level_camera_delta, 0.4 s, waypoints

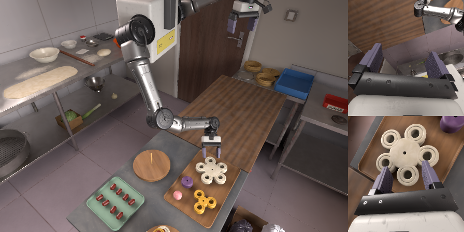R 224 874 725, 1 65 -76, -100 -1 -1, 64. L 296 278 930, -1 100 -2, -92 -2 -39, 94. Base. Camera 1740, 2 64 77, 100 -3 0

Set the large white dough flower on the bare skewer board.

R500538501500499500500 B500500500
